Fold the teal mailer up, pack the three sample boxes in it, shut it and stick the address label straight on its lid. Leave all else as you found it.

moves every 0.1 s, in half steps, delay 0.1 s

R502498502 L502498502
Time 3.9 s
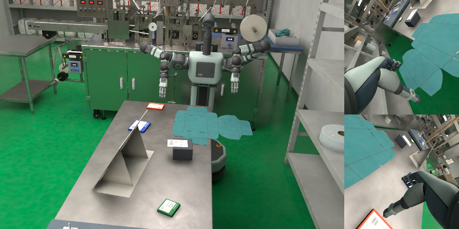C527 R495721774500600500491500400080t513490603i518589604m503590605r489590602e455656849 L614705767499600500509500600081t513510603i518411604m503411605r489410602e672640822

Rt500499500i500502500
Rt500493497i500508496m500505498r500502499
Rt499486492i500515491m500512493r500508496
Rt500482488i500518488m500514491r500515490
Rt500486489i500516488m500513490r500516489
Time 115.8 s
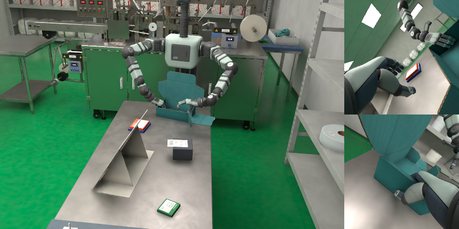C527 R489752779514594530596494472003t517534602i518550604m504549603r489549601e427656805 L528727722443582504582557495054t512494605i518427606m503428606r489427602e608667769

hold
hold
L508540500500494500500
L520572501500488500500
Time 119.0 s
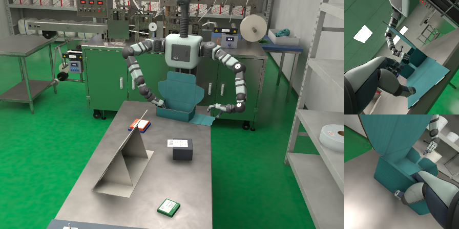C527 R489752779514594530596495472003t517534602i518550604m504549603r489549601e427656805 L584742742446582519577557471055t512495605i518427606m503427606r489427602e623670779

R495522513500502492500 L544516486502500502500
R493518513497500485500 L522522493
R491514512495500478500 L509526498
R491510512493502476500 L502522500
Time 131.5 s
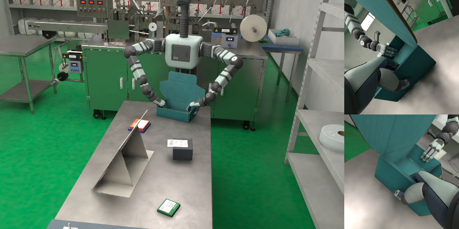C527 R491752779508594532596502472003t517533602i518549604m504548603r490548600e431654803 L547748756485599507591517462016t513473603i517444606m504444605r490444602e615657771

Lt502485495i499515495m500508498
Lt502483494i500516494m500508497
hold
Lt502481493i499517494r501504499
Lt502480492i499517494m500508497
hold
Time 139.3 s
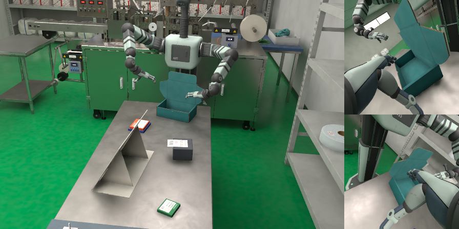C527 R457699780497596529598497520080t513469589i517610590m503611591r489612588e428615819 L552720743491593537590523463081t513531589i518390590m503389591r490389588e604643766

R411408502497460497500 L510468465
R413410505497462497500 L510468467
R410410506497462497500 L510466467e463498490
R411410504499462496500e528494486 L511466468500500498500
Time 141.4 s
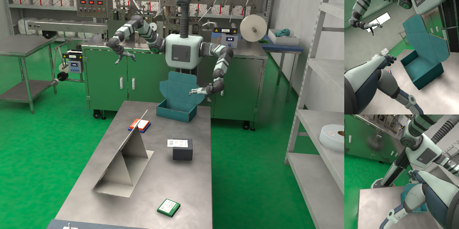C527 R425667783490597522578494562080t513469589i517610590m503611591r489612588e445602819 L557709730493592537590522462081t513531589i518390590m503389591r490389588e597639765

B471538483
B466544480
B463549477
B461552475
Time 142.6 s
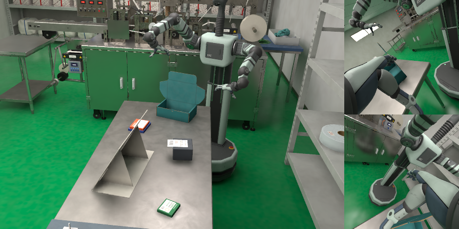C527 R483666826493597524588495547080t513469589i517610590m503611591r489612588e507603858 L602709750499592538581523446081t513531589i518390590m503389591r490389588e645640776

B487517492
B494508496
B500505498
B504511496
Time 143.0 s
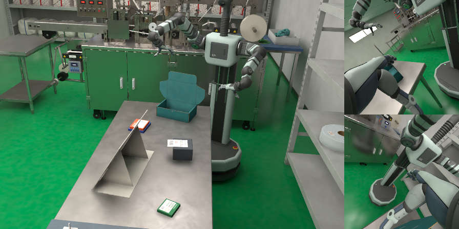C527 R490666830494597524589495545080t513469589i517610590m503611591r489612588e516603862 L607709752500593538579523444081t513531589i518390590m503389591r490389588e652640777

B506521492
B507531488
B509541484
B511548482
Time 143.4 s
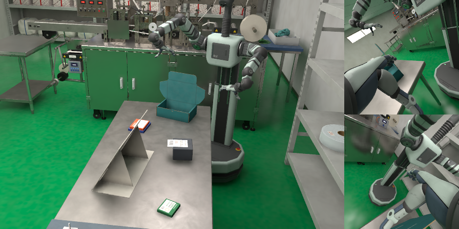C527 R493667827495597524590494542080t513469589i517610590m503611591r489612588e521603859 L609709745502593538578522442081t513531589i518390590m503389591r490389588e655640770

B513554480
B515559478
B516562475
B517564475
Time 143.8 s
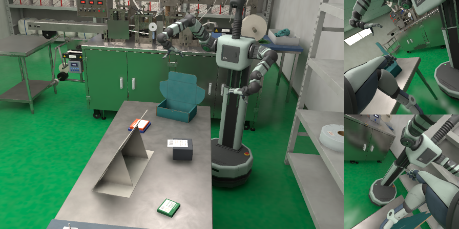C527 R509666818496597524593494537080t513469589i517610590m503611591r489612588e536603848 L619709729504593538574523437081t513531589i518390590m503389591r490389588e665640753

B517565475
B517565475
B516563476
B515560477
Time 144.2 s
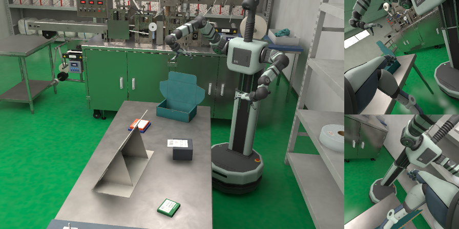C527 R525666806498597525595495530080t513469589i517610590m503611591r489612588e554602835 L628709709506592537569523432081t513531589i518390590m503389591r490389588e676640730

B514555479
B512549481
B510542484
B508534486
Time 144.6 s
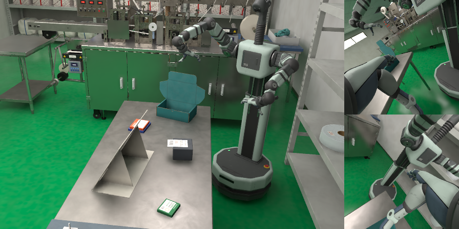C527 R537666795499597525597495524080t513469589i517610590m503611591r489612588e569602822 L634709692509592537565523428081t513531589i518390590m503389591r490389588e683640709

B506525490
B504516494
hold
B503502498
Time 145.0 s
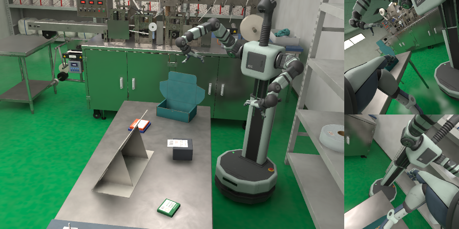C527 R542666791500597525598495521080t513469589i517610590m503611591r489612588e576602816 L637709685509592537563523426081t513531589i518390590m503389591r490389588e687639699

B507504497
B513508494
B519512492
B525515489
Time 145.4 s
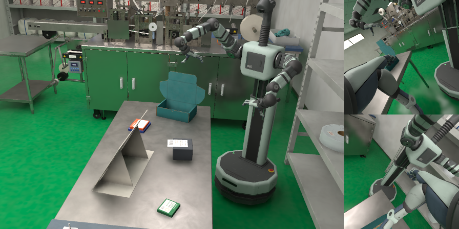C527 R540666790500597524598495520080t513469589i517610590m503611591r489612588e575603813 L634708683510593536562523425081t513531589i518390590m503389591r490389588e685640696

B530518487
B534520485
B538523483
R503498505 B543525481
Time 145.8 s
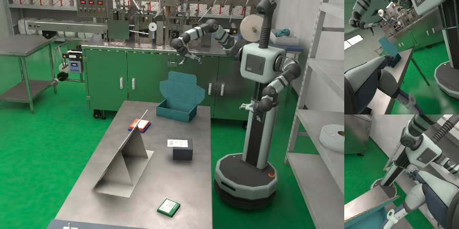C527 R536666779501597525599494516080t513469589i517610590m503611591r489612588e572603803 L625709669512592536559523423081t513531589i518390590m503389591r490389588e677640682

B546526480
B549528479
B551530478
B553531477
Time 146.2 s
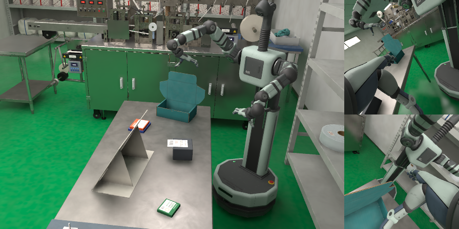C527 R529666765503597525599495510080t513469589i517610590m503611591r489612588e566603787 L611709650514593535554523419081t513531589i518390590m503389591r490389588e664640660

B554532476
B555532476
B555532476
B556532475
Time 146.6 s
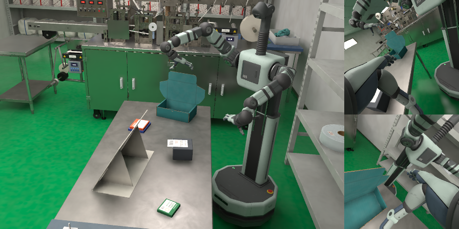C527 R520666749504597524600495503080t513469589i517610590m503611591r489612588e559602769 L594709629516593534549523416081t513531589i518390590m503389591r490389588e648640635

B555532476
B552530477
B550530478
B548528479
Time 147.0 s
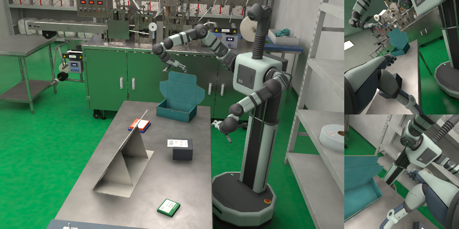C527 R509666734506597524600494496080t513469589i517610590m503611591r489612588e550602752 L575709609519592533543523412081t513531589i518390590m503389591r490389588e629640612

B544526481
B541524482
B537522483
B532519486
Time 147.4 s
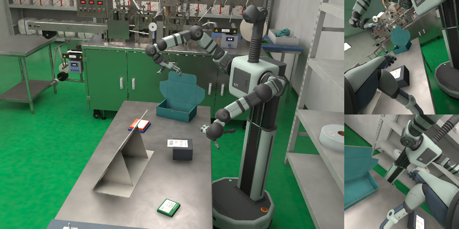C527 R501666723508597524599495491080t513469589i517610590m503611591r489612588e542602737 L559709594520592532538523410081t513531589i518390590m503389591r490389588e612639593

B527516488
B522513490
B516510492
B511506495
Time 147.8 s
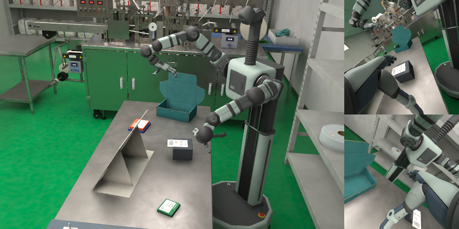C527 R495666716508597523599494487080t513469589i517610590m503611591r489612588e536602729 L548709586521592532534523409081t513531589i518390590m503389591r490389588e601639582

B505503498
hold
hold
hold
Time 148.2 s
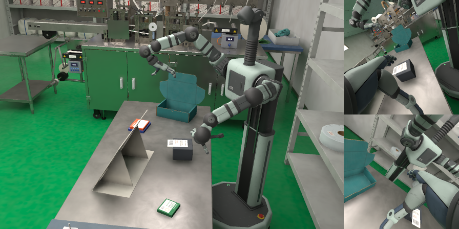C527 R494666716508597523599495487080t513469589i517610590m503611591r489612588e534602727 L547709584522592531534523409081t513531589i518390590m503389591r490389588e599639579

hold
hold
B502501499
B509508496
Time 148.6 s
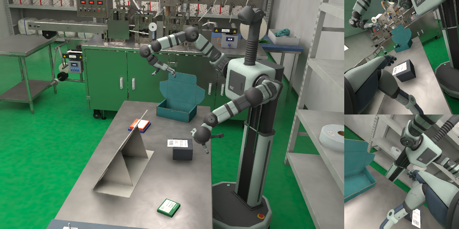C527 R494666716509597523599494487080t513469589i517610590m503611591r489612588e534603727 L547709584522592531534523409081t513531589i518390590m503389591r490389588e598640579

B520518492
B531527487
B539532484
B539532484
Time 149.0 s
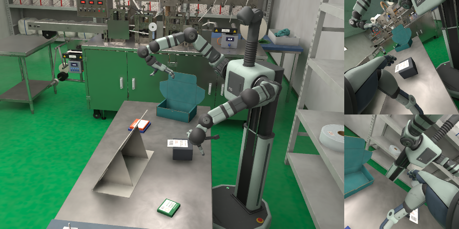C527 R490666709509597523599495484080t513469589i517610590m503611591r489612588e531603720 L539708576522593530531523408081t513531589i518390590m503389591r490389588e592640571

B534529486
B523520490
B511509495
B507498497
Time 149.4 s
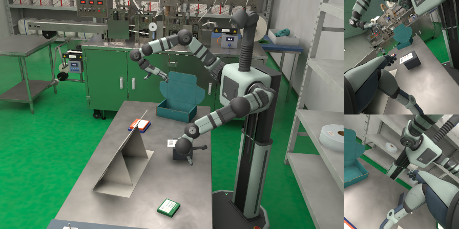C527 R483667696510597523598494480080t513469589i517610590m503611591r489612588e525602706 L527710562524592530528523407081t513531589i518390590m503389591r490389588e580639555

B513490494
B526485489
B536482485
B542479483
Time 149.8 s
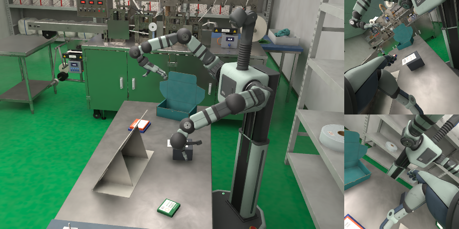C527 R478665703510597522597495478080t513469589i517610590m503611591r489612588e519603708 L519708567523593529526523406081t513531589i518390590m503389591r490389588e571640556

B543479482
B540480483
B532484486
B522488490
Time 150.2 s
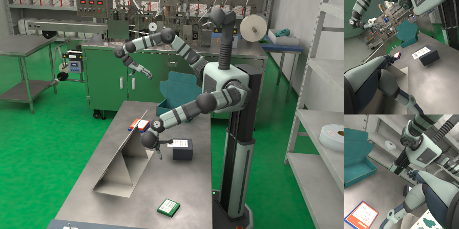C527 R457667709512597522596494473080t513469589i517610590m503611591r489612588e502603714 L492709572526592528521523405081t513531589i518390590m503389591r490389588e546640560

B511494495
hold
hold
hold
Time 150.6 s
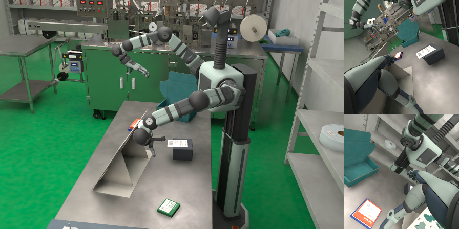C527 R454666712512597522596494472080t513469589i517610590m503611591r489612588e496602717 L487709575526593527520523405081t513531589i518390590m503389591r490389588e537639561

hold
L497500503
hold
hold
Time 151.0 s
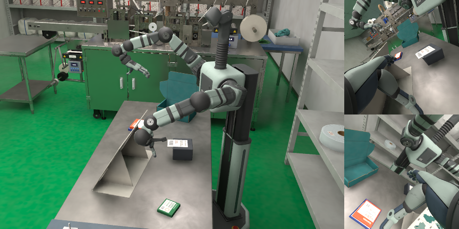C527 R454666712512597522596494472080t513469589i517610590m503611591r489612588e496603717 L487709574526592528520523405081t513531589i518390590m503389591r490389588e537640561

hold
hold
hold
R502552502
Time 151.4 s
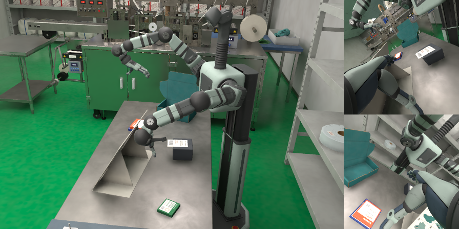C527 R455666712512597522596495472080t513469589i517610590m503611591r489612588e496602717 L487709574526593528520523405081t513531589i518390590m503389591r490389588e537639561

R502606502
R501630504
R501626504500500502500
R505626503
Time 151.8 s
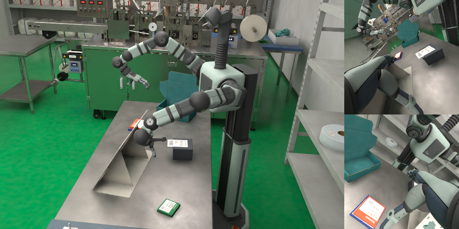C527 R454687712512597522596494472080t513469589i517610590m503611591r489612588e491609716 L487709574526592528520523405081t513531589i518390590m503389591r490389588e537640561

R507626504
R503624503497500503500
R501626504
R503626505
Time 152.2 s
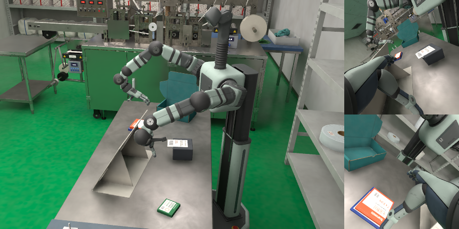C527 R455715713511597521596495472080t513469589i517610590m503611591r489612588e483623715 L487709574526593528520523405081t513531589i518390590m503389591r490389588e537639561

R503616503
R504572501
R504526501
hold
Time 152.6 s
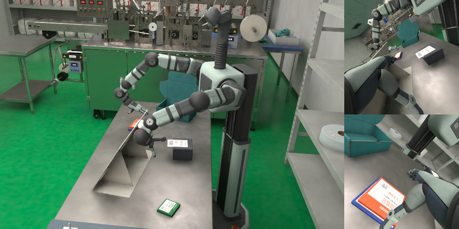C527 R455735713511597520596495472080t513469589i517610590m503611591r489612588e478639714 L487709574526592528520523405081t513531589i518390590m503389591r490389588e537639561

hold
hold
hold
R500498500
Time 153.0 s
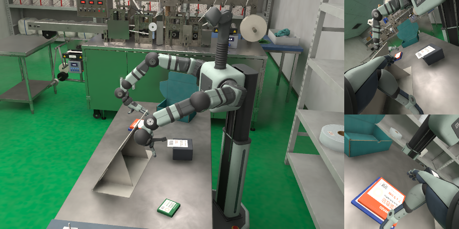C527 R455734713510597520596496472080t513469589i517610590m503611591r489612588e478639714 L487709574526593528520523405081t513531589i518390590m503389591r490389588e537639561

R500496500
hold
hold
hold
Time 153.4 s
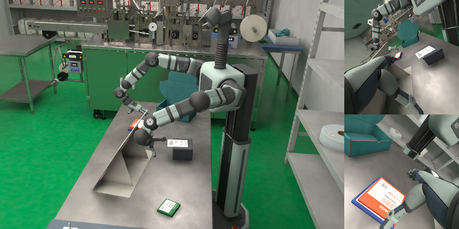C527 R455734713511597520596495472080t513469589i517610590m503611591r489612588e478639714 L487709574526593528520523405081t513531589i518390590m503389591r490389588e537639561

R504528499
R507558497
R507570497
R504568499
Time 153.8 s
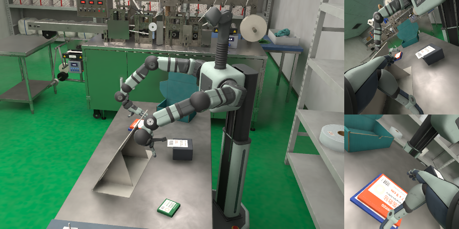C527 R455742712511597520596495472080t513469589i517610590m503611591r489612588e477645714 L487709574526593528520523405081t513531589i518390590m503389591r490389588e537639561

R504560501500498502500
R504546501
R502524500
hold
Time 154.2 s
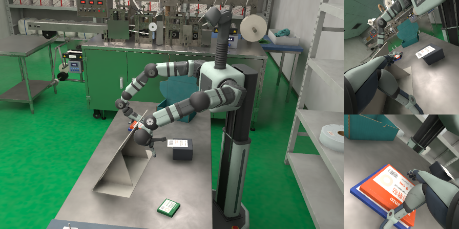C527 R455754712510597520596496473080t513469589i517610590m503611591r489612588e477656713 L487709574526593528520523405081t513531589i518390590m503389591r490389588e537639561

hold
hold
R504502501
R502506500
R502508500
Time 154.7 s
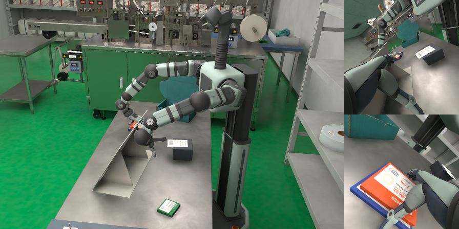C527 R455754712510597520596496473080t513469589i517610590m503611591r489612588e477658713 L487709574526593528520523405081t513531589i518390590m503389591r490389588e537639561

R504510501
R502498500
R504496501
hold
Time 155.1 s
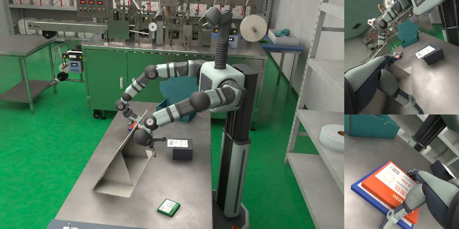C527 R455755712510597520596496473080t513469589i517610590m503611591r489612588e477659713 L487709574526593528520523405081t513531589i518390590m503389591r490389588e537639561

hold
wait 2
R504496501
R504492501
R502490500502502498500
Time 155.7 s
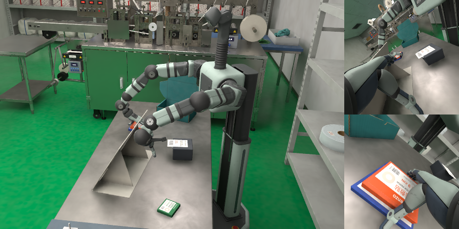C527 R455755712510597520596496473080t513469589i517610590m503611591r489612588e477659713 L487709574526593528520523405081t513531589i518390590m503389591r490389588e537639561

R493492503
R487496505500500500500
R488498506
hold
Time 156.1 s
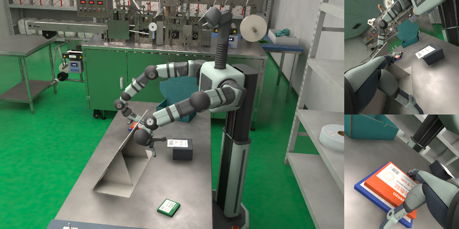C527 R453754713511597521596496472080t513469589i517610590m503611591r489612588e477660714 L487709574526593528520523405081t513531589i518390590m503389591r490389588e537639561

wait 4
R504498501
hold
hold
hold
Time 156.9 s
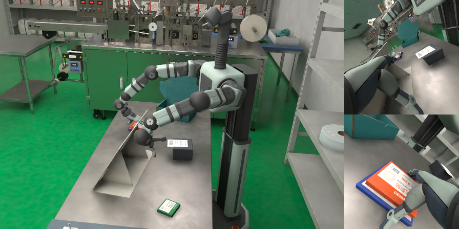C527 R453754713511597521596496472080t513469589i517610590m503611591r489612588e477660714 L487709574526593528520523405081t513531589i518390590m503389591r490389588e537639561

R504502501
R504508501
R506510501
R504510501
R504510501
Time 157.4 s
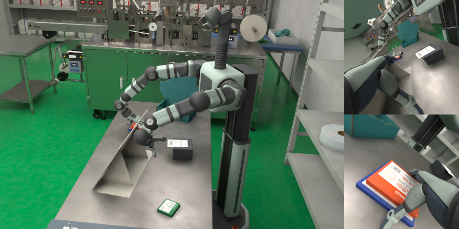C527 R453755713511597521596496472080t513469589i517610590m503611591r489612588e477662714 L487709574526593528520523405081t513531589i518390590m503389591r490389588e537639561

R504512501r500499500
R503512503i500499500
R502496502r500498501
Ri500498501
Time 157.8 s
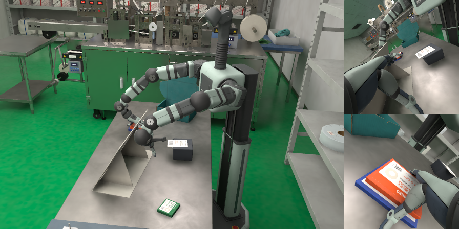C527 R454757713511597521596495472080t513469589i517611589m503611591r490612587e478664714 L487709574526593528520523405081t513531589i518390590m503389591r490389588e537639561

hold
hold
hold
hold
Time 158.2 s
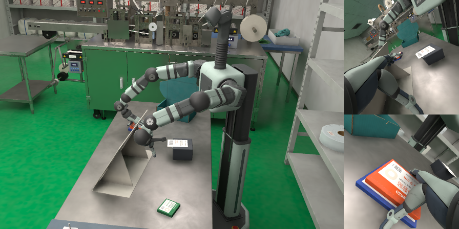C527 R453757713511597521596495472080t513469589i517610589m503611591r490611588e477663714 L487709574526592528520523405081t513531589i518390590m503389591r490389588e537639561

R502488500t500502502i500498502m500498502r500498502
R502482500t500505504i500496504m500495504r500495504
R502484500t500504504m500495504r500495504
Rt500503503i500496503m500495504r500495504
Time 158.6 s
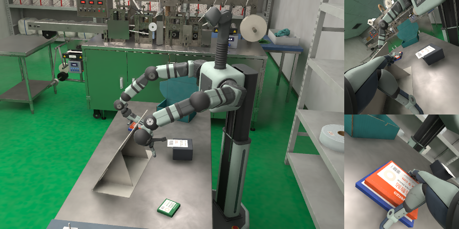C527 R453755713511597521596496472080t513471591i517607592m503608593r490608590e477661714 L487709574526593528520523405081t513531589i518390590m503389591r490389588e537639561

Rt500502502i500495504m500495504r500495504
Rm500495504r500495504
Rt500502502i500496504m500500499r499500500
Rt500503502i500495503m500501498r500502498
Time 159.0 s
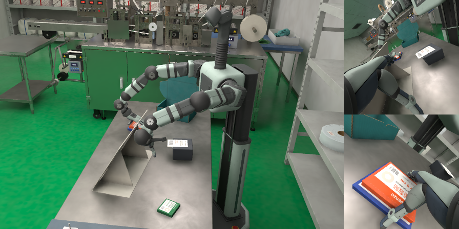C527 R453754713511597521596495472080t513474594i517602596m503603598r490602595e477660714 L487709574526593528520523405081t513531589i518390590m503389591r490389588e537639561

Rt500503502i500493504
Rt500504503i500498501r500501499
Ri500499501m500501500
Rt500503502i500496502m500499501
Ri500494503
R504500501t500503501i500493503m500498501
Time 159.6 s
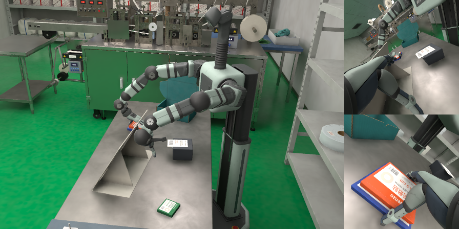C527 R453754713511597521596495472080t513479597i518599599m503604596r490605593e477661714 L487709574526593528520523405081t513531589i518390590m503389591r490389588e537639561

Rm500498501
Rt500504501
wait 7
R502500500500500502500
hold
hold
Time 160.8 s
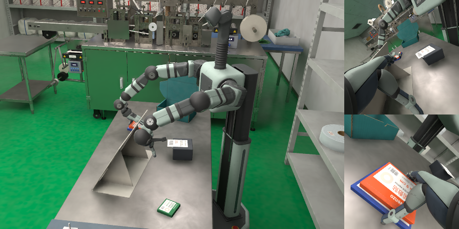C527 R453754713511597521596495472080t513480597i518598599m503602597r490605593e477661714 L487709574526593528520523405081t513531589i518390590m503389591r490389588e537639561

hold
R504502501501500504500
hold
R502502500503500505500
hold
